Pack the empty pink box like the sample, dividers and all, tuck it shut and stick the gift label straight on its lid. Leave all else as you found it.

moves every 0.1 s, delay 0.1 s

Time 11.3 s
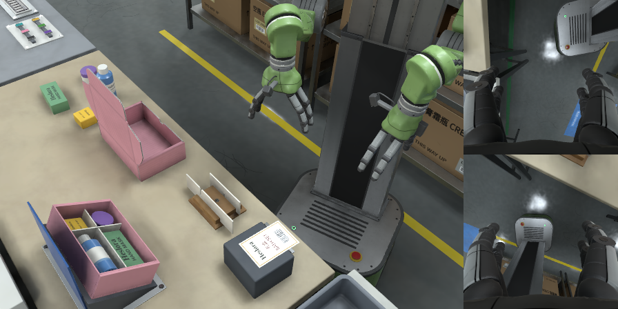C544 R528702488503599490412507547126t518426647i518574647m482574647r482426647e551669561 L587702452487599503568507572126t518574647i518426647m482426647r482574647e636669509

hold
R492499500500501504500 L505500493497502498500
R478498499499502509500e500499499 L511500481491506495500e497506497
R462495498498503516500 L519499468485511491500
R448490497497504522500 L527497457481514487500
R441483497497504526500 L532491450478516483500
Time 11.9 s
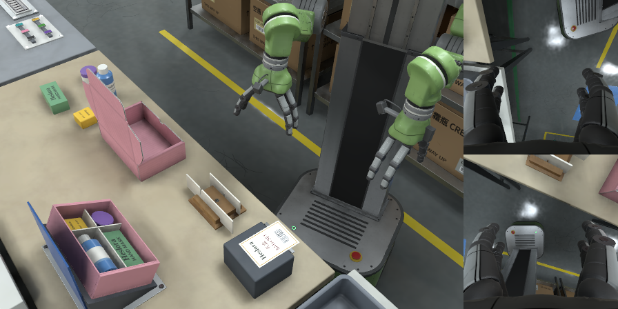C544 R515701487486598488413493550126t518426647i518574647m482574647r482426647e550669560 L593702441496599488577511562126t518574647i518426647m482426647r482574647e635670508

R439478497497504528500 L533486448477517481500
R440471498497504529500 L534480448478518478500
R443466500496504529500 L534475450479518476500
R447461500496503529500 L532469453480517473500
R450456500497503529500 L530464456481517471500
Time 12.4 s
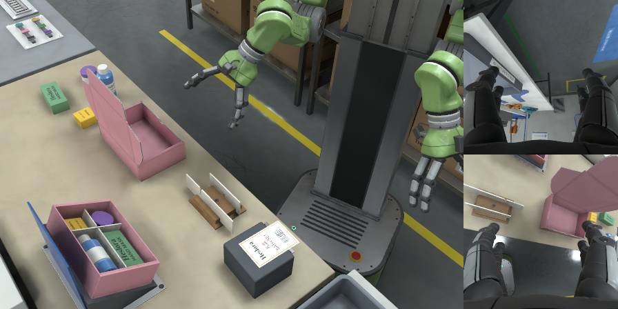C544 R479684485436575485433453557126t518426647i518574647m482574647r482426647e548674555 L613690410524581446595491529126t518574647i518426647m482426647r482574647e633673504

R454452501497502529500 L528459459482516470500
R459447501497501530500 L525456462483515469500
R465443501497500530500 L521453466485514467500
R470440500497500530500 L518450470486513466500
R477438498498499531500 L513450475487512465500
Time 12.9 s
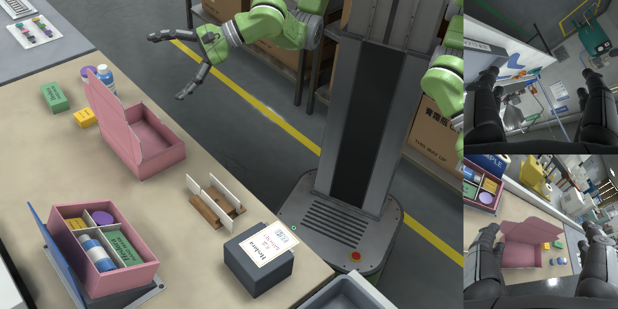C544 R457655485407532484465429562126t518426647i518574647m482574647r482426647e546677551 L626666389541542419582443512126t518574647i518426647m482426647r482574647e631675501

R483435496499497531500 L508449478488511464500
R491433495500496531500 L503449482489509464500
R498433492501495532500 L499450486489508464500
R506435488503493532500 L494452489490507463500
R513436485504492532500 L490453491490506462500
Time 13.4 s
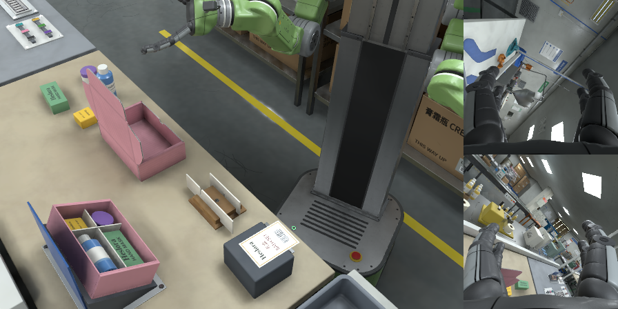C544 R452622481404483478501420560126t518426647i518574647m482574647r482426647e544679548 L628640380541502409538409515126t518574647i518426647m482426647r482574647e630675499

R522441481506490532500 L486455494491505463500
R530446476508489532500 L482459496492504463500
R537454472510488532500 L477463498491503462500
R542463467513486532500e496498497 L474466500491503462500
R547474463516485531500 L471470501492502463500
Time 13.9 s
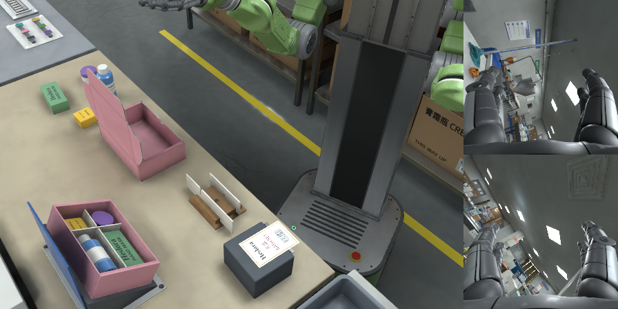C544 R469591465438438452539423550126t518426647i518574647m482574647r482426647e541679544 L616615376519462409466411530126t518574647i518426647m482426647r482574647e630675497

R550484462519486529500 L469475503491501463500
R549498463521486527500 L468480505491500464500
R546509465522487525500 L468485505492500466500
R542521465525488522500 L467488505492500467500
R536535464529489520500 L464493505491500465500
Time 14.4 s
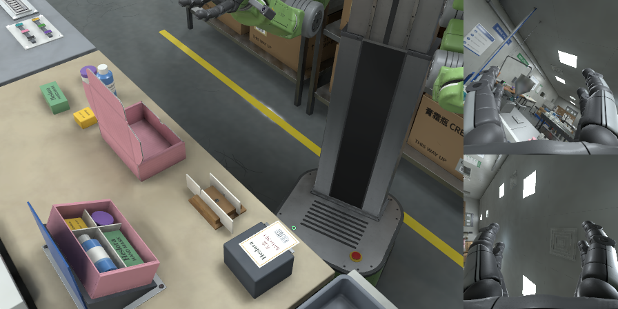C544 R496591444482444419564431534126t518426647i518574647m482574647r482426647e544665550 L598605378489447416420455539126t518574647i518426647m482426647r482574647e629672495

R530546467532490519500e494500492 L462497506490500463500
R524554473534492518500e492505490 L462503506490500463500e500498498
R516559481535495517500 L462507507489500463500
R508562491535498516500e497494497 L464511508489500464500e497507491
R500563500536500515500 L465516508489500464500e497508491
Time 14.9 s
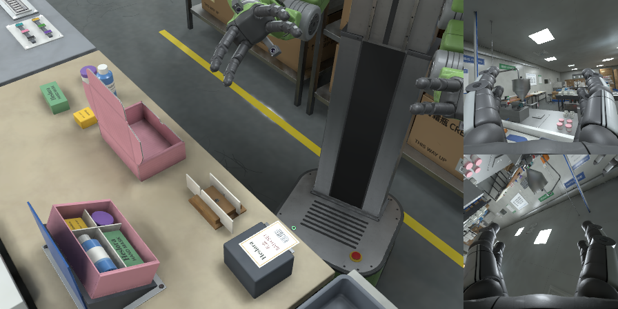C544 R507623430502499400582443502126t518426647i518574647m482574647r482426647e542665547 L576608381454451426411523540126t518574647i518426647m482426647r482574647e629673492

R491562508536503513500e498493497 L467521507488501464500e498505492
R484559516535505512500e498496496 L469525507488502463500e498502493
R477555524535508512500 L472530507488502463500
R473546531534510512500 L475532507488502464500
R471537537531511511500 L478534507488503464500
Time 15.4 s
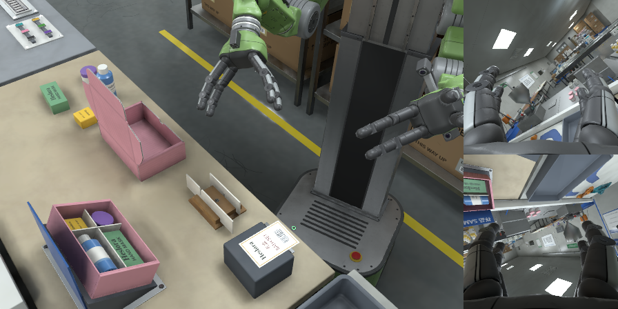C544 R497655440485558420590474465126t518426647i518574647m482574647r482426647e541662544 L559623384428476435449581528126t518574647i518426647m482426647r482574647e628674489

R473527537527511510500 L482537507488504464500
R480516530521509508500 L487539507488505465500
R487508521514506506500 L492540506488506465500
R494503510506503503500 L497542505488507464500
L501542505489508464500
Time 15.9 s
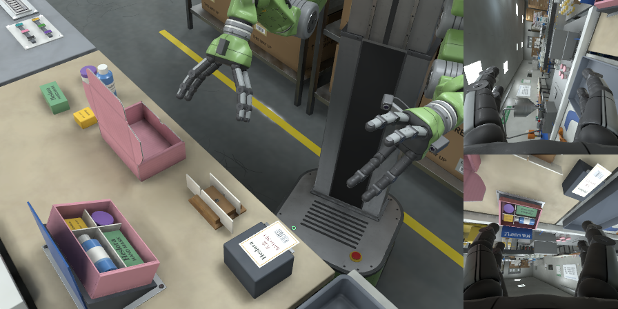C544 R486664454467577445586500448126t518426647i518574647m482574647r482426647e540661542 L552646387419515444513599507126t518574647i518426647m482426647r482574647e626674486

L505542505490509465500
R501499501 L510542505490509465500
Re488524481 L516541505491510465500
Re488524481 L520538505492511465500
Re488524481 L525536505493512465500
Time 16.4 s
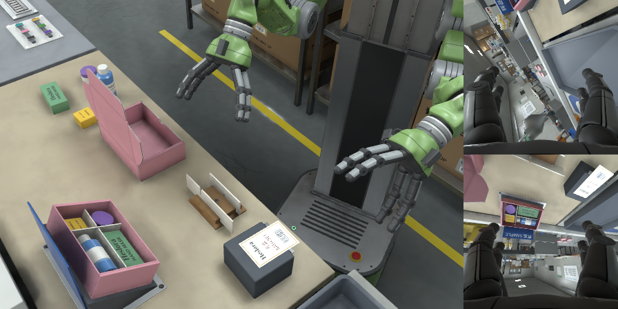C544 R486665454467577445586500448126t518426647i518574647m482574647r482426647e540661542 L558668390430551450565574485126t518574647i518426647m482426647r482574647e626673484

Re488524481 L529534505494513465500
Re488524481 L533530505495514465500
Re488524481 L536525505496514465500
Re488524481 L537520505498513467500
Re488524481 L534515505499511471500
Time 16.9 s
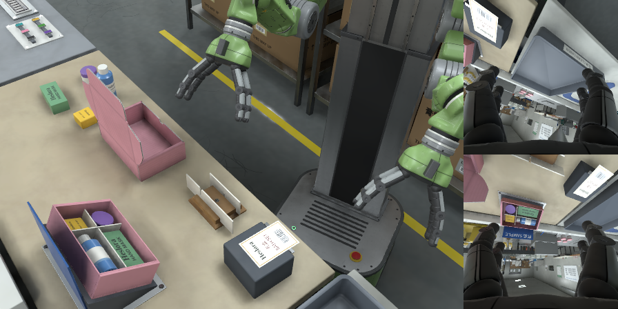C544 R486664454467577445586500448126t518426647i518574647m482574647r482426647e540661542 L578686392467584458589514457126t518574647i518426647m482426647r482574647e624670482

Re488524481 L527510504500509478500
Re488524481 L518505503501506485500
Re488524481 L509501502
Re488524481
Re488524481 L500499501500500500500
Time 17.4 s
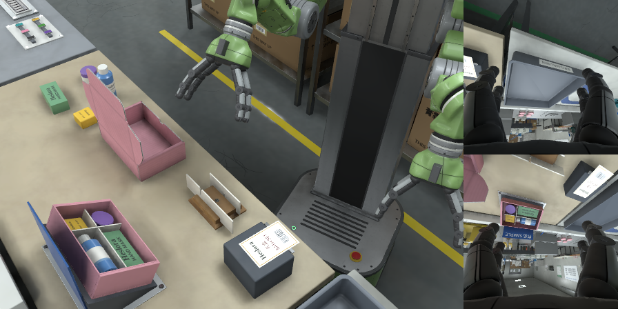C544 R486665454467577445586500448126t518426647i518574647m482574647r482426647e540661542 L587689393483590461585493448126t518574647i518426647m482426647r482574647e623669481

Re488524481
Re488524481
Re488524481
Re488524481
Re488524481
R501499502
L501499502
Re488524481
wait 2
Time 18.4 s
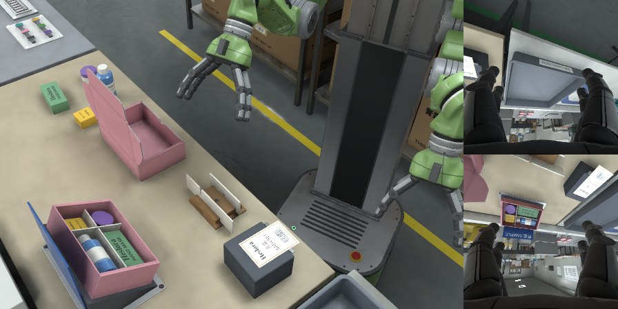C544 R486664455467577445586500448126t518426647i518574647m482574647r482426647e540661542 L587689394483590461585493448126t518574647i518426647m482426647r482574647e623669481

B501496497
B502488492
B504477484
R496501503 B505466477
B506457471
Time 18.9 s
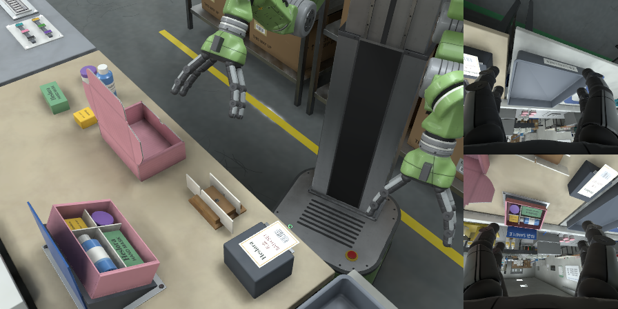C544 R481664458465577446584501446126t518426647i518574647m482574647r482426647e535661545 L580690395482590461584494446126t518574647i518426647m482426647r482574647e617669482

B507450467
B508444463
R502499501500500500500 B509441460
R502499501 B509439459
B508439459
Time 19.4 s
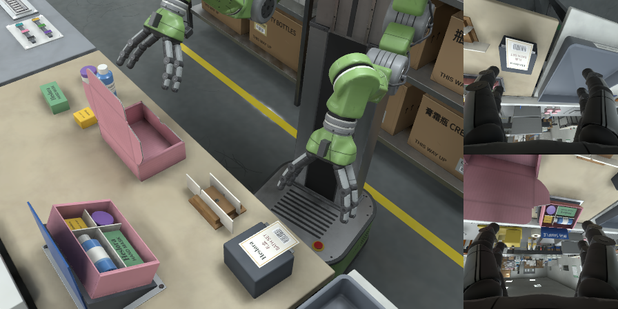C544 R444665487459577451577500436126t518426647i518574647m482574647r482426647e510661566 L533689412478590464576493436126t518574647i518426647m482426647r482574647e583669493

B508440459
B508443461
L501499501 B507449465
B506456470
B506464476
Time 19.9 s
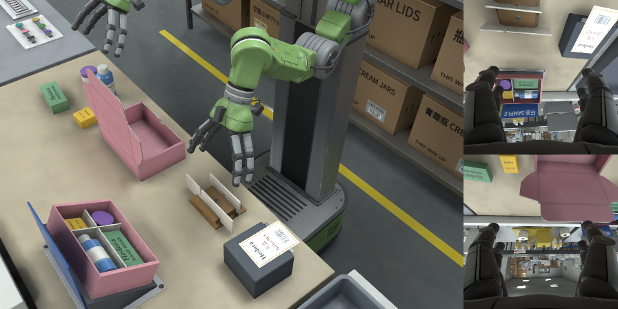C544 R407665526452577457566500425126t518426647i518574647m482574647r482426647e485661593 L485689437473590467566493425126t518574647i518426647m482426647r482574647e547669510

B505474482
B503484489
hold
hold
hold
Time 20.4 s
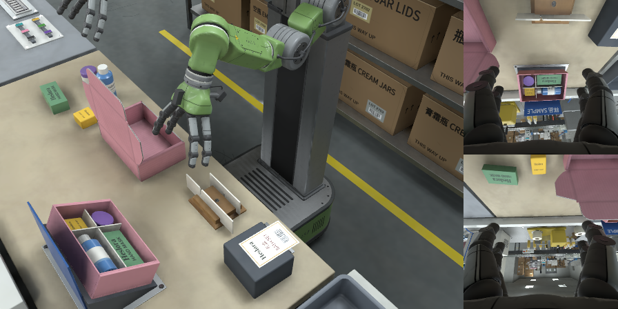C544 R395665542450577460562500421126t518426647i518574647m482574647r482426647e477661604 L467689449471590469561493421126t518574647i518426647m482426647r482574647e533669518

hold
hold
hold
R497507502504494499500t500503500i500497500m500497500r500503500e495501496
R496513500508488499500t500509500i500491500m500491500r500509500e487505493 Le499499499
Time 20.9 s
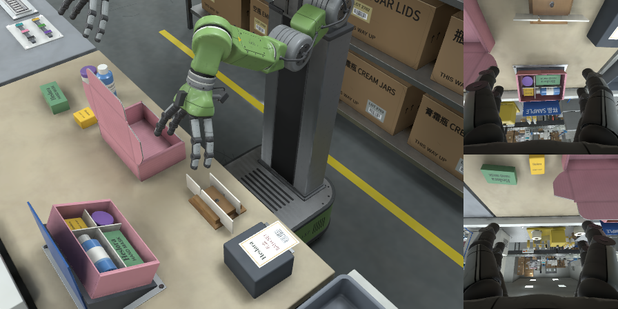C544 R395665541450577460562500421126t518426647i518574647m482574647r482426647e476661604 L468689449471590469561493421126t518574647i518426647m482426647r482574647e533669518

R493519499511482499500t500512500i500488500m500488500r500512500
R492523499511477498500t500510500i500489500m500489500r500511500
R491525499510475498500t500507500i500489500m500489500r500511500
R491526500509474498500t500506500i500489500m500489500r500511500
R490526500507473499500t500505500i500489500m500489500r500511500
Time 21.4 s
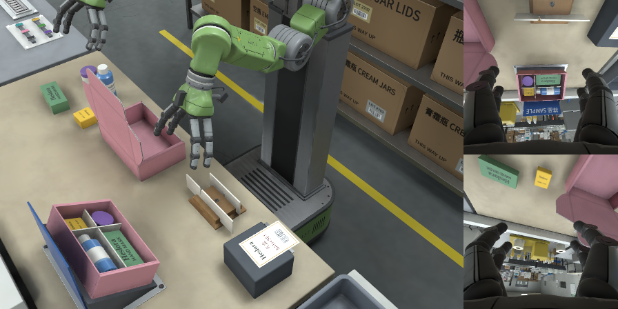C544 R392676540466585460585510449103t518440647i518559647m482559647r482441647e468662601 L468689448471590469561493421126t518574647i518426647m482426647r482574647e533669518

R490526500506473499500t500506500i500489500m500489500r500511500
R491526499507474498500t500507500i500496500m500496500r500504500
R492527497509474499500t500508500i500496500m500496500r500504500
R492529496510475499500t500508500i500497500m500497500r500503500
R492530496511475498500t500503500i500489499m500489499r500511499
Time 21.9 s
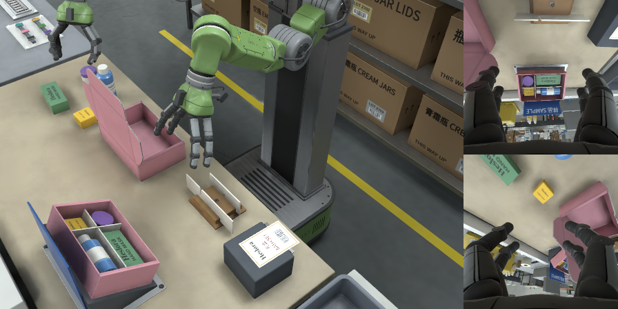C544 R387691539490592462599510498080t518450647i518547647m482547647r482453647e457662597 L468689449471590469561493421126t518574647i518426647m482426647r482574647e533669518

R492530496511475498500t500498500i500499500m500499500r500501500
R493531496510475498500t500502500i500501500m500501500r500499500
R493534496510475497500
R494535496509476496500
R496533496507481496500
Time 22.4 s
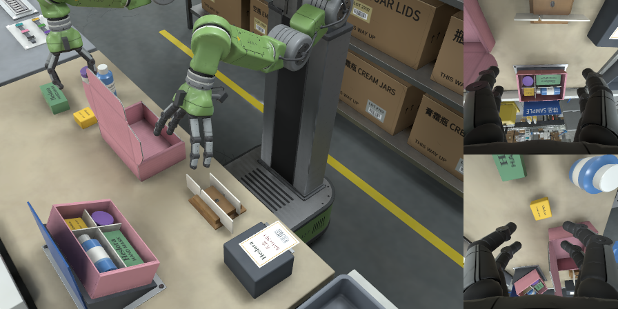C544 R382711537511598483587499549072t518456647i518543647m482543647r482457647e441659586 L468689449471590469561493421126t518574647i518426647m482426647r482574647e533669518

R498529497505487498500
R500517499502493500500
R501505501
hold
hold
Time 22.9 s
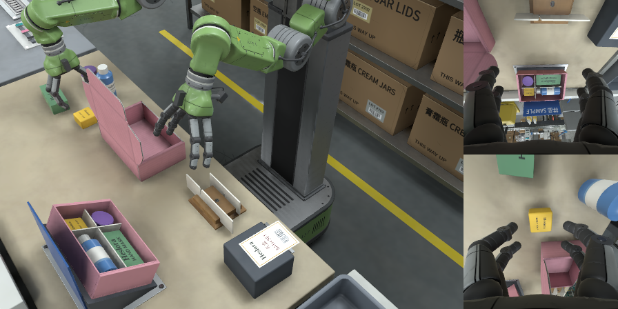C544 R381721536517598491577493564072t518456647i518543647m482543647r482457647e437659582 L468689449471590469561493421126t518574647i518426647m482426647r482574647e533669518

R501499501500500500500
hold
R502506499
R504516498
R505525498
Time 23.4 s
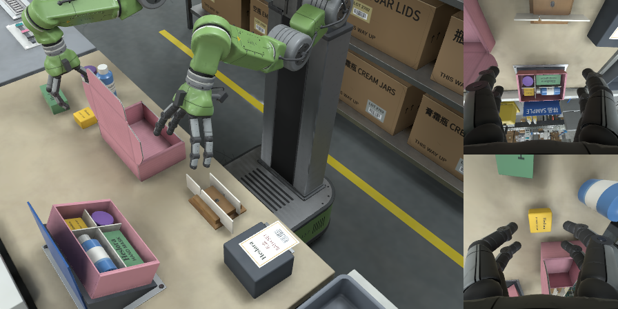C544 R382723536517598491577492564072t518456647i518544647m482544647r482456647e437660582 L468689449471590469561493421126t518574647i518426647m482426647r482574647e533669518

R505530498
R505531499
R504527499
R503517499
R502507500
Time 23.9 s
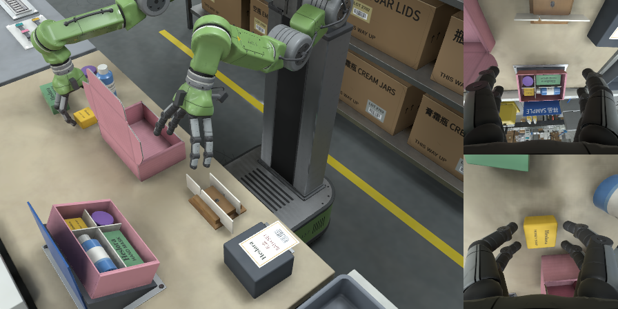C544 R384737535517598491577492564072t518456647i518544647m482544647r482456647e438665581 L468689449471590469561493421126t518574647i518426647m482426647r482574647e533669518

hold
hold
Rt500504500i500495500m500495500r500505500e501505501
hold
R501499501t500505500i500495500m500495500r500505500
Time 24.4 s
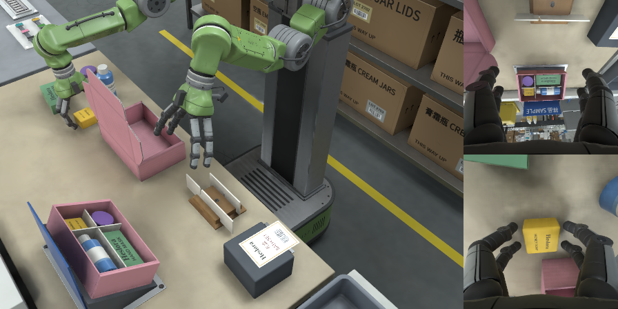C544 R384740535517598491577493563070t518457647i518543647m482543647r482457647e438666581 L468689449471590469561493421126t518574647i518426647m482426647r482574647e533669518

Rt500505500i500495500m500495500r500505500
Rt500505500i500495500m500495500r500505500
Rt500505500i500495500m500495500r500505500
Rt500505500i500495500m500495500r500505500
Rt500506500i500495500m500495500r500505500
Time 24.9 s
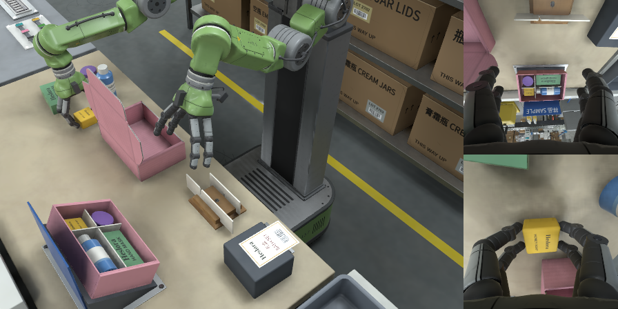C544 R384740535517598491577493563055t518465647i518535647m482535647r482465647e438666582 L468689449471590469561493421126t518574647i518426647m482426647r482574647e533669518

Rt500501500i500499500m500499500r500501500
Rt500505498i500492498m500492498r500507498
Rt500510498i500485497m500485497r500514497
Rt500513496i500481495m500481495r500518495
Rt500513497i500482496m500482496
Rr500517496
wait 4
R502498500
hold
hold
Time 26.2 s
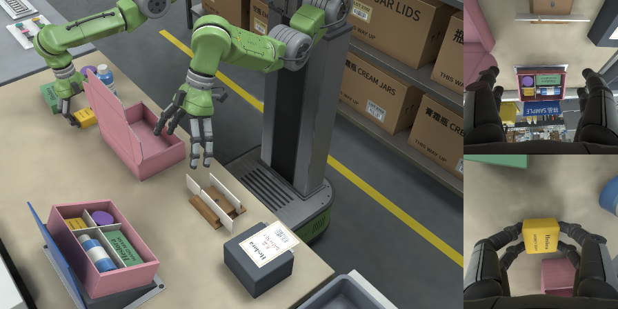C544 R384739535517598491577493564049t518468646i518533646m482533646r482468646e438666582 L468689449471590469561493421126t518574647i518426647m482426647r482574647e533669518

hold
R501487501
R501477501500502500500
R504477502501509500500
R508482504502518501500e510504505
R510485504502524501500e514508507
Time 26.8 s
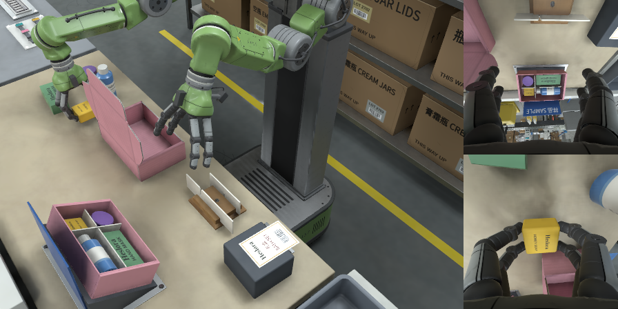C544 R385732535515598491583492556049t518468646i518533646m482533646r482468646e442666583 L468689449471590469561493421126t518574647i518426647m482426647r482574647e533669518

R511487504502526501500
R511488504502527500500
R511489505502527500500
R511490505501527500500
R511490504500527500500
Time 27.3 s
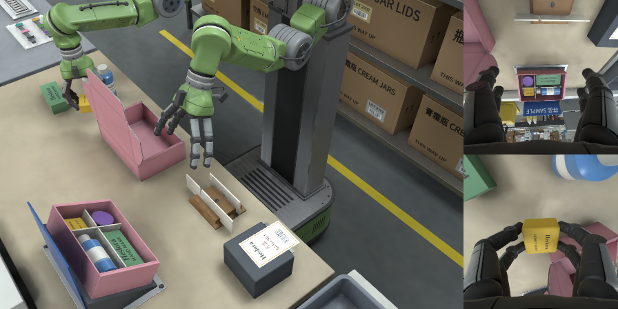C544 R390726537509599489599493514049t518468646i518533646m482533646r482468646e448669587 L468689449471590469561493421126t518574647i518426647m482426647r482574647e533669518

R511490504500528500500
R511489504500528499500
R512490504500527499500
R511489503500527499500
R511489503499527499500
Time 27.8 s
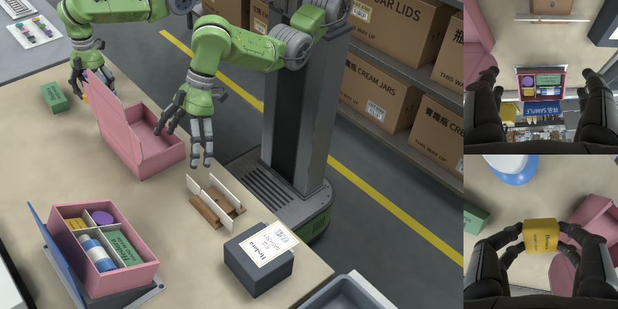C544 R396720539501599486591493459049t518468646i518533646m482533646r482468646e458669592 L468689449471590469561493421126t518574647i518426647m482426647r482574647e533669518

R512489503499527499500
R512489503499528499500
R512488502498528499500
R513487501498527499500
R514487500499527499500
